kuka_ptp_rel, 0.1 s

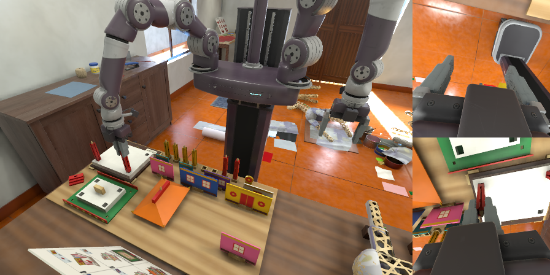R joints 21 50 22 83 1 25 -22, 461 -344 879, 0 1 -100, -1 -100 -1, 15. L joints 61 2 40 130 2 7 -63, 165 374 983, 1 1 -100, 0 -100 -1, 94. Torso joints 794. Base. Camera 889 197 1384, -75 -33 -58, -41 91 1

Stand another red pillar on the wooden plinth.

R: PTP_REL {A1 0.00, A2 0.33, A3 0.10, A4 -0.19, A5 0.01, A6 -0.24, A7 -0.01}
R: GRIP(0.0)
